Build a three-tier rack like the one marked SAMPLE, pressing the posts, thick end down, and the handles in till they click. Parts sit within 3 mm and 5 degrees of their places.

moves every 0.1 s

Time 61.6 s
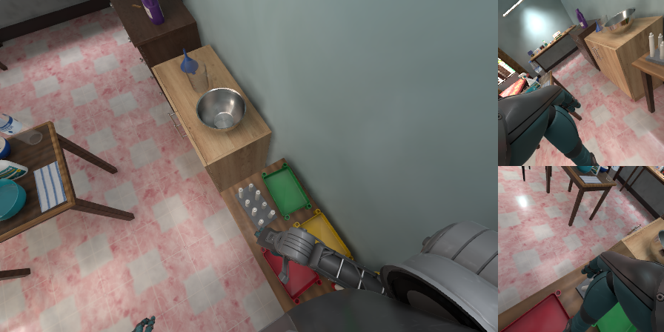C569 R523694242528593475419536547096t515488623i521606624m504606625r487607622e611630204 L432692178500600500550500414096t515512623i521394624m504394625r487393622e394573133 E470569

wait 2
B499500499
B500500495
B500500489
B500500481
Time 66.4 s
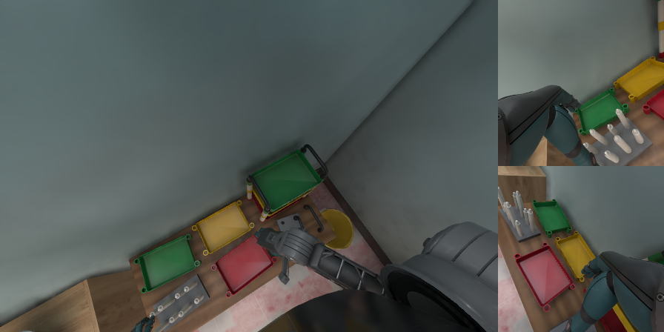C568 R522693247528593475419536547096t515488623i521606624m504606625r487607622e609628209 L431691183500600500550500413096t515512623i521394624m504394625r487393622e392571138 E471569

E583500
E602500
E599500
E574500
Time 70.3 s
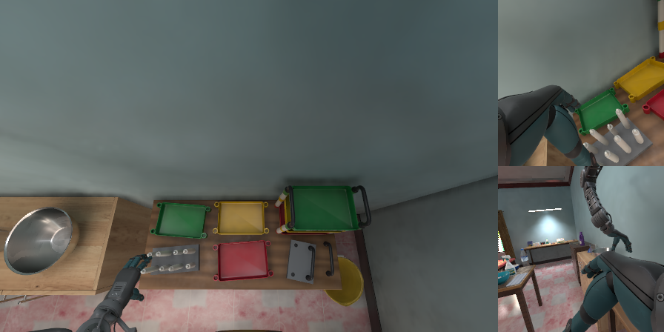C569 R496682149447568449418473550096t515488623i521606624m504606625r487607622e619617176 L416690225500600500500500400096t515512623i521394624m504394625r487393622e360570206 E500569

R584562513495500490500e531485538
R601564524494501488500e532479540
R613560535494503487500e532473541
R620550547495506486500
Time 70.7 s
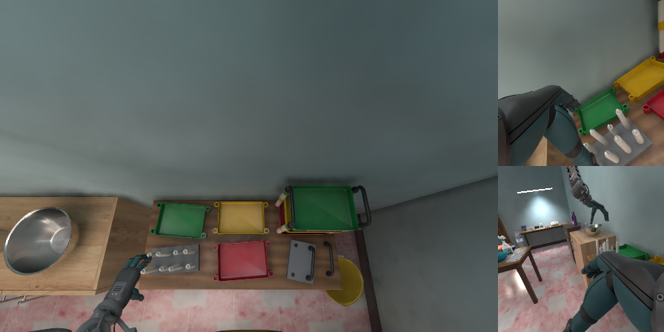C569 R539707160457572445416491554096t515488623i521606624m504606625r487607622e632609192 L416690225500600500500500400096t515512623i521394624m504394625r487393622e360570206 E500569

R622537553496508486500
R616522555497509487500
R604510552498509488500e517464521
R587500544499509490500e513469516
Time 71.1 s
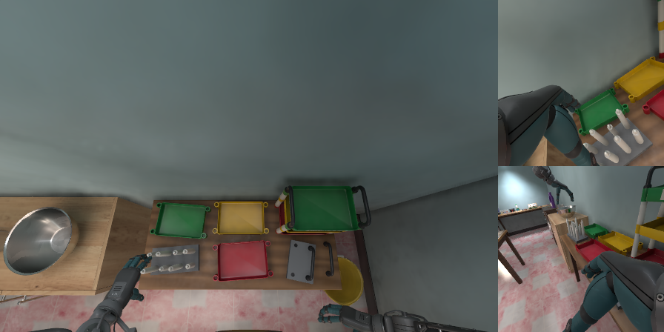C569 R585715182463576447424508564096t515488623i521606624m504606625r487607622e641594203 L416690225500600500500500400096t515512623i521394624m504394625r487393622e360570206 E500569

R565496534500507493500
R541495521500505496500
R518497509500502498500
hold
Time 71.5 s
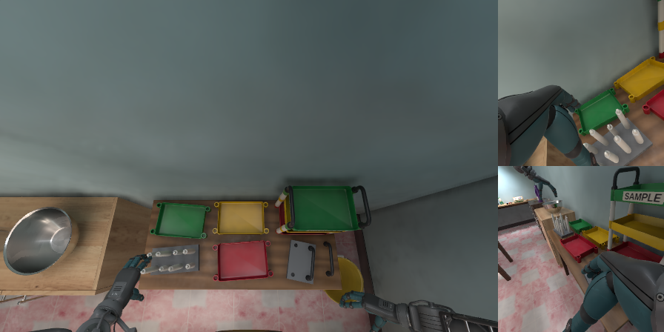C569 R600713190464578449429512569096t515488623i521606624m504606625r487607622e644587206 L416690225500600500500500400096t515512623i521394624m504394625r487393622e360570206 E500569

hold
hold
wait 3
Lr500504501
Li501500500m501500500r500524499
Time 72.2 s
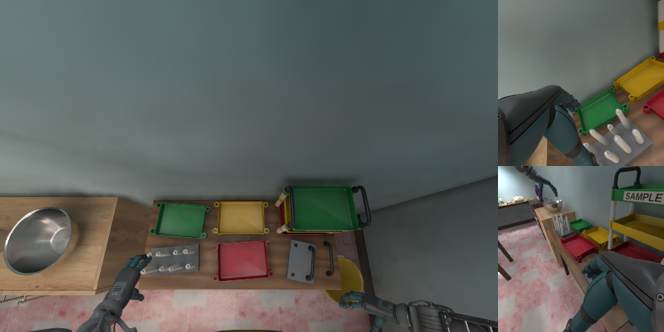C569 R600714190464578449428512569096t515488623i521606624m504606625r487607622e644587206 L416690225500600500500500400096t515512623i521394624m504394625r487394622e360570206 E500569

Li502500500m502500500r501558481
Li502500500r502559455
Lr503538450
Lr502511467
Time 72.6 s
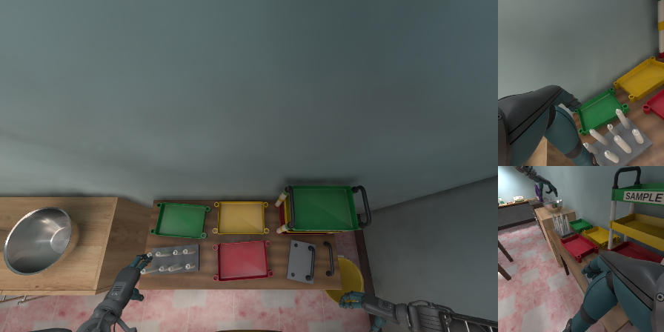C569 R600714190464578449428512569096t515488623i521606624m504606625r487607622e644587206 L416690225500600500500500400096t515512623i523394624m506394625r489459581e360570206 E500569

Lr501501489
Lr500500495
L501498501t500492501i500511501m500508500r500499496
L505492505t500488501i500515501m500512500
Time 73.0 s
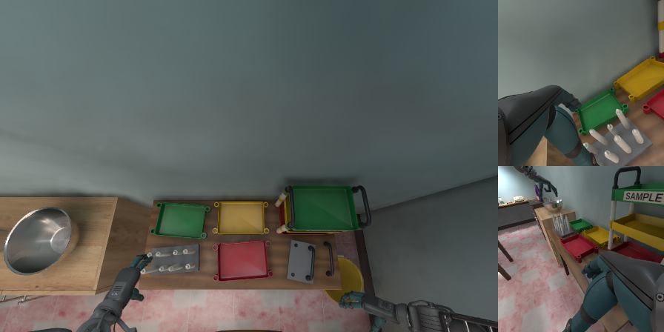C569 R600714190464578449428512569096t515488623i521606624m504606625r487607622e644587206 L416689225500600500500500400096t515510624i523397625m506396625r490460568e360570206 E500569

L511492511t500487501i501513500m500512500
L521504520t500488500i501511500m500512500
L529520526t500487500i500512500m500512500
L532533529t500487500i500512500m500512500
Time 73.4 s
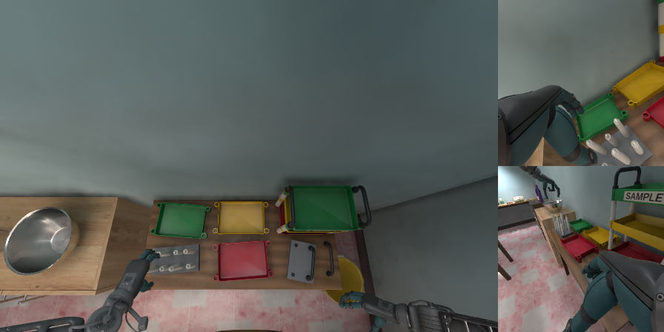C569 R600714190464578449428512569096t515488623i521606624m504606625r487607622e644587206 L424691233500600500500500400065t515494624i524416625m506412625r490460566e361577206 E500569

L530540527t500488500i500512500m500512500
L526544524t500489500i500512500m500512500
L521543519t500491500i500505500m501512500
L513536512t500491500i500505500m501505500
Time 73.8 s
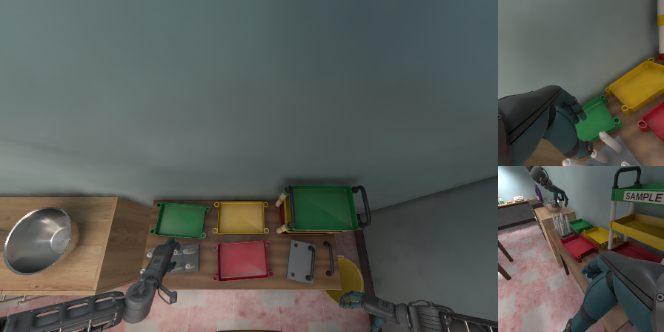C569 R600713190464578449428512569096t515488623i521606624m504606625r487607622e644587206 L435708243500600500500500400036t515480624i524430625m506427625r490460566e368599204 E500569

L506526506t500497500i500503500m500505500
L501513501t500497500
L500504500t501494499i499504499m500505499r500500499
Lt500499500i500501500m500501500r499500500
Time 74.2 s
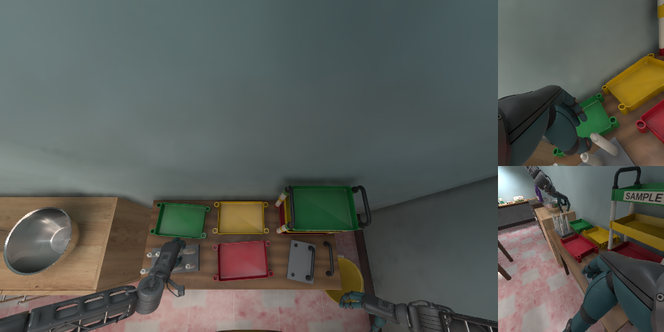C569 R600714190464578449428512569096t515488623i521606624m504606625r487607622e644587206 L436715244500600500500500400026t515474624i524433625m506433625r490460566e371605204 E500569

L500500500t500499500r499500500
L500503500r500500501
L500512500r501500500
L501520499
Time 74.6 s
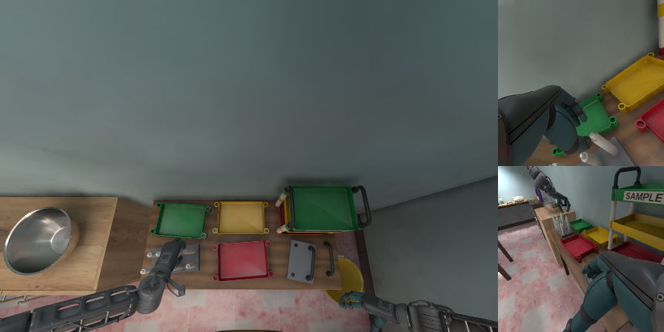C569 R600714190464578449428512569096t515488623i521606624m504606625r487607622e644587206 L436717244500600500500500400025t515473624i524433625m506433625r490460566e372606204 E500569

L501524499
L500521500e508512503
L500512500e504506504
Le501501502
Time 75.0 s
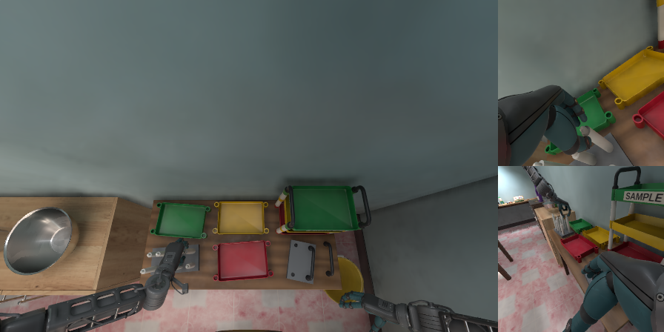C569 R600714190464578449428512569096t515488623i521606624m504606625r487607622e644587206 L437725244500600500500500400025t515473624i524433625m506433625r490460566e375611204 E500569

hold
hold
Lt500495500i500505500m500505500
L500500500
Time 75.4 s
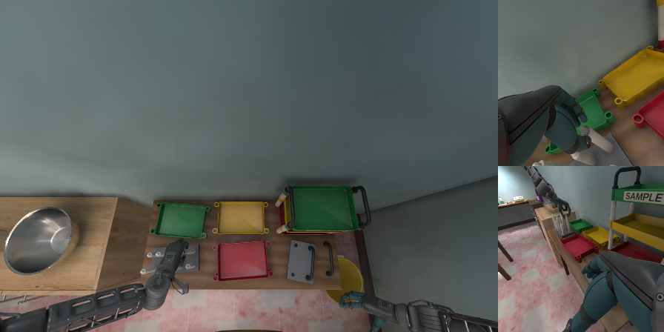C569 R600714190464578449428512569096t515488623i521606624m504606625r487607622e644587206 L437725244500600500500500400021t515471624i524435626m506435626r490460566e375611204 E500569

Lt500495500i500505500m500505500
Lt500496500i500506500m500505500
Lt500496500i500505500m500505500
Lt500496500i500506500m500505500
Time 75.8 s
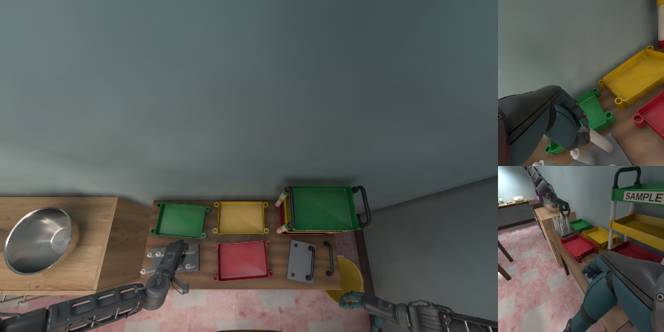C569 R600714190464578449428512569096t515488623i521606624m504606625r487607622e644587206 L436725244500600500500500400009t515466624i524442626m506441626r490460566e375611204 E500569

Lt500496500i500506500m500506500
Lt500496500i500506500m500506500
Lt499500500i500503500m500506500
Lt500496499i499502499m500501499
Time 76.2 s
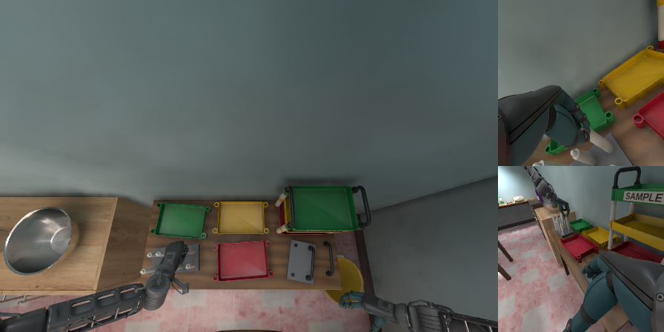C569 R600714190464578449428512569096t515488623i521606624m504606625r487607622e644587206 L437725244500600500500500400004t515466625i524447626m506447626r490460566e375611204 E500569

Lt501490497i499503498m500502498r500500498
Lt501488496i499504498m500502497r500500497
L500497500t501491497
L500488500t501491497i499506498m499505497r500500497
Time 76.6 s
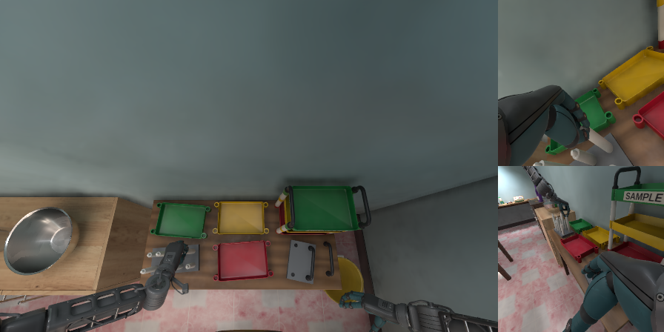C569 R600714190464578449428512569096t515488623i521606624m504606625r487607622e644587206 L437724244500600500500500400002t515463624i524446626m507445625r490460563e375611204 E500569

L500477500i498506498m499506498r500500497
L501468501
L508465501r500500497
L523470503t500491497
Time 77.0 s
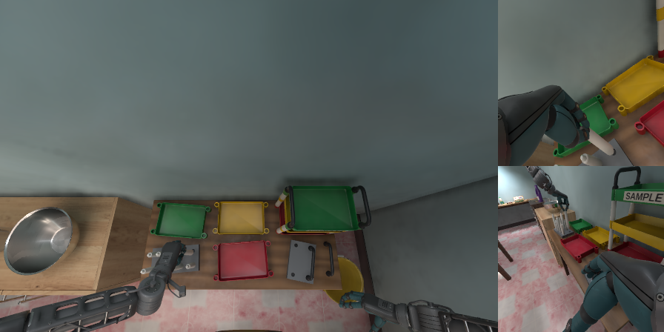C569 R600714190464578449428512569096t515488623i521606624m504606625r487607622e644587206 L439712244500600500500500400001t516463624i524447626m506446625r490460560e371604204 E500569

L538478504r500499497
L548485505501500499500t500490497
L552490505i499506498r499499498e522533502
L553493505e528536503
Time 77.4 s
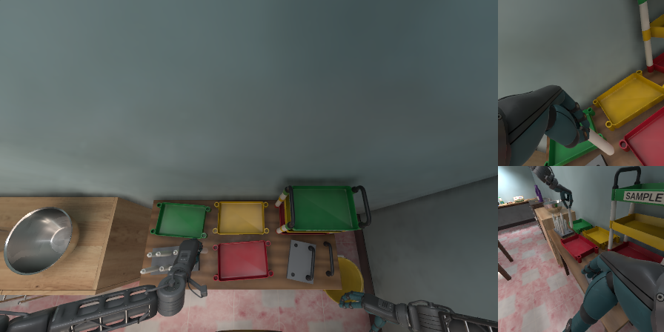C569 R600714190464578449428512569096t515488623i521606624m504606625r487607622e644587206 L458706246501600501500501400001t516462624i524447626m506446625r490458557e377613204 E500569

L555495505501500500500r500499499e533537503
L554497504e537536502
L554499505501500500500e539535502
L554499506501500499500e542533503
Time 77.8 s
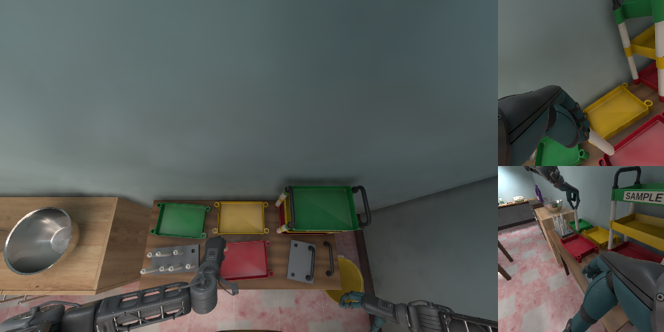C569 R600714190464578449428512569096t515488623i521606624m504606625r487607622e644587206 L480705248501600502500502400001t516462624i524447626m506446625r490458556e391628205 E500569

L555500506502500499500e544530504
L554502505e547527504
L554504504e549523504
L553506504501500500500e550520505
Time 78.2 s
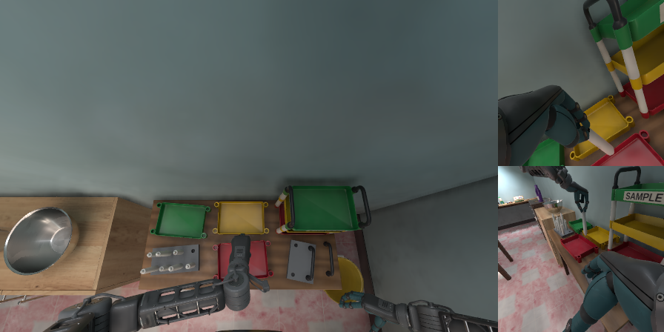C569 R600714190464578449428512569096t515488623i521606624m504606625r487607622e644587206 L503706250501600503500503400001t516462624i524447626m506446625r490458556e411639207 E500569

L553508505e550516506
L551512505e550512506
L546514504501501499500t500489496i498506498m500506497r499499499
L533516503
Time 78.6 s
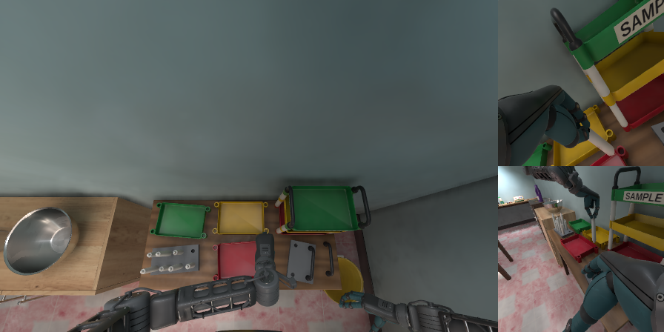C569 R600714190464578449428512569096t515488623i521606624m504606625r487607622e644587206 L523711252501600505500505400001t515462624i524447626m506446625r490457556e431645209 E500569

L518515502
L507510501
hold
hold
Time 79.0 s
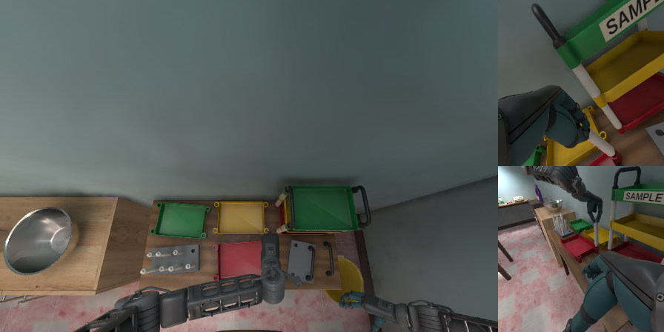C569 R600714190464578449428512569096t515488623i521606624m504606625r487607622e644587206 L526715252502600505500505400001t516462624i524447626m506446625r489457555e437645210 E500569

L500501499
L500503498501500500500
L500503498
hold
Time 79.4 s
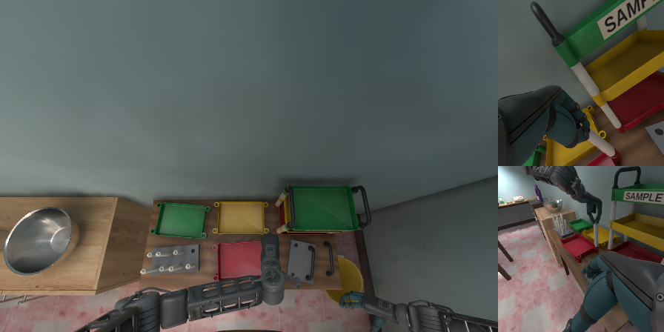C569 R600714190464578449428512569096t515488623i521606624m504606625r487607622e644587206 L526715252502600506500506400001t516462624i524447626m506446625r489457555e437645209 E500569

L500500500
hold
hold
L500503500
L500506501
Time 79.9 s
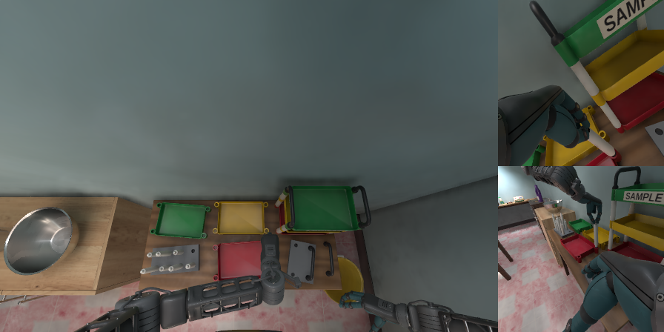C569 R600714190464578449428512569096t515488623i521606624m504606625r487607622e644587206 L526716252502600506500506400001t516462624i524447626m506446625r489457555e437645209 E500569

L500509501499500500500
L500509501
L500506500
hold
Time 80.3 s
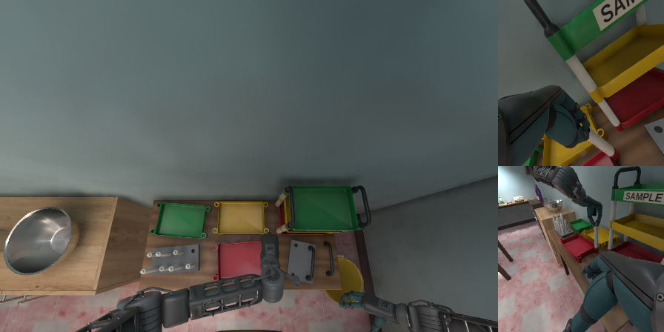C569 R600714190464578449428512569096t515488623i521606624m504606625r487607622e644587206 L526719252502600505500505400001t516462624i524447626m506446625r489457555e438645210 E500569

hold
hold
L500503500
L499507500
L498512500
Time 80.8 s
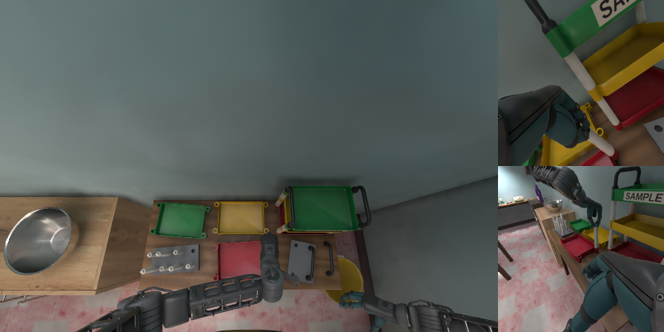C569 R600714190464578449428512569096t515488623i521606624m504606625r487607622e644587206 L526721252502600505500505400001t515462624i524447626m506446625r489457555e438645209 E500569

L497515499
L495517497
L493520495
L492519496
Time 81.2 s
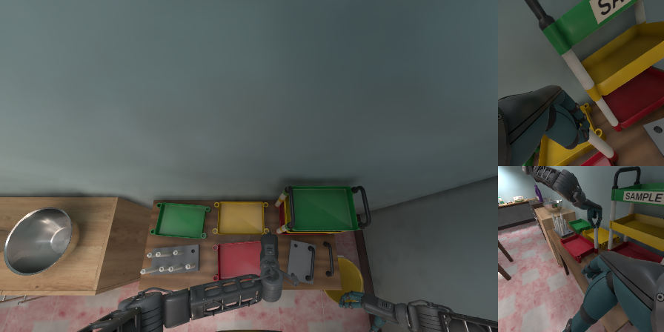C569 R600714190464578449428512569096t515488623i521606624m504606625r487607622e644587206 L526722252503600506499506400000t515463624i524448625m506447623r489457555e439645209 E500569

L492518496
L494511497e501501504
L496504498499499502500
L497497499
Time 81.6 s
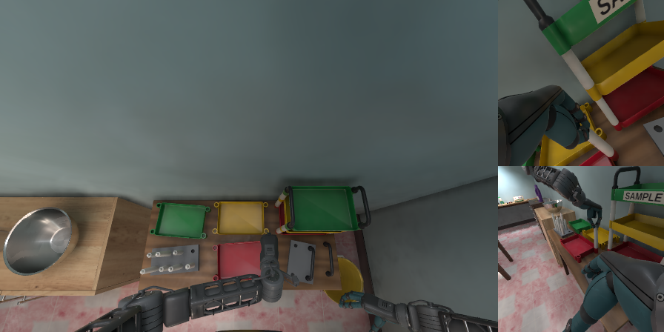C569 R600714190464578449428512569096t515488623i521606624m504606625r487607622e644587206 L526722252502600506500506400001t515463624i524447626m506447624r489457555e439645210 E500569

L498492500
L500492501
hold
hold
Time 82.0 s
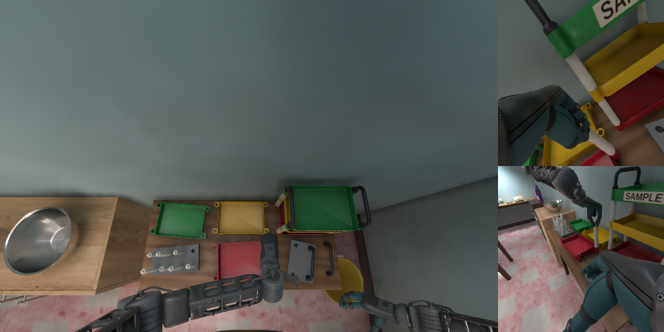C569 R600714190464578449428512569096t515488623i521606624m504606625r487607622e644587206 L525720252501600505500505400001t515463624i524447626m506446625r489457555e438645210 E500569

hold
L500503500
L500506500
L500505500
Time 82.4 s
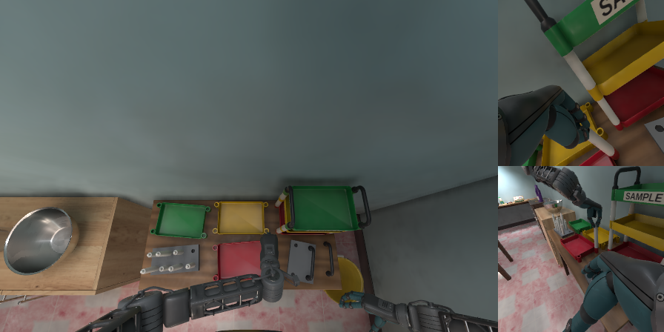C569 R600714190464578449428512569096t515488623i521606624m504606625r487607622e644587206 L525721252501600505500505400001t515463624i524447626m506446625r489457555e439645210 E500569

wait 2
Lt501492498i499505498m500505498
Lt500497499i500502499m500502499
Lt500501500i500499500m500499500
Lt500503500i500496500m500496500
Lt500505500i499495500m500495500
Lt500512500i499484499m500486500r500502504
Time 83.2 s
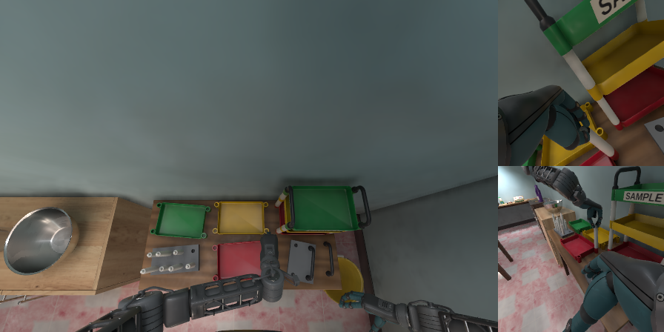C569 R600714190464578449428512569096t515488623i521606624m504606625r487607622e644587206 L526721252501600505500505400007t515466624i524444626m506443625r489457555e439645210 E500569

Lt500508500i499486499r501503506
Li500492500m500492500r501503507
Lm500499500r500501506
Lr500500504
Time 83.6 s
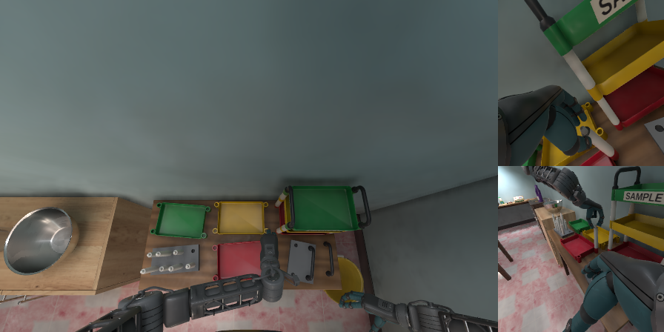C569 R600714190464578449428512569096t515488623i521606624m504606625r487607622e644587206 L526721252501600505500505400027t515474624i524432625m506432625r490460563e439645210 E500569

L500499500i500501500r500500503
L499491500
L496482499
L483478496
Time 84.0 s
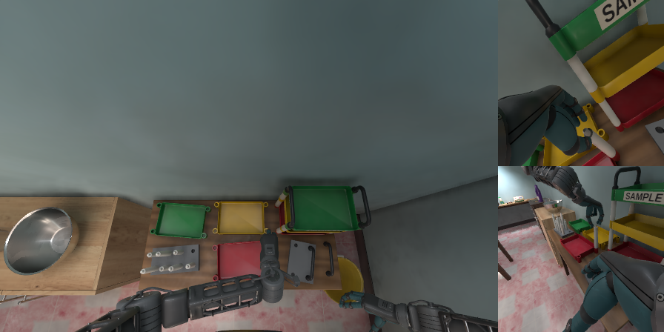C569 R600714190464578449428512569096t515488623i521606624m504606625r487607622e644587206 L525718252502600505500505400026t515474624i524432625m506433625r490460566e437645209 E500569

L468479492e463496496
L455483489499500500500e452493495
L449487488e448489493
L446490487499500501500e447484491
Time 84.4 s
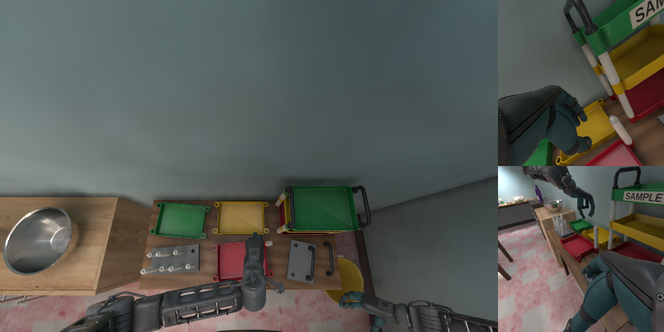C569 R600714190464578449428512569096t515488623i521606624m504606625r487607622e644587206 L509710248502600505500505400026t515474624i524433625m506433625r490460566e419642207 E500569

R500500500 L445492487499500501500e448480492
L445495487e450476493
L444497487499500500500e451473493
L445497487499500500500e453470494
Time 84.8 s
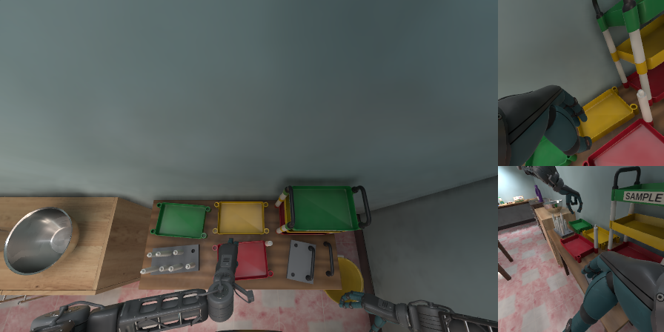C569 R600714190464578449428512569096t515488623i521606624m504606625r487607622e644587206 L486708243501600503500503400026t515474624i524433625m506433625r490460566e398633204 E500569

L445498487e456467495
L445499487499500501500e460464496
L445501487e463462497
L445502487e466461498
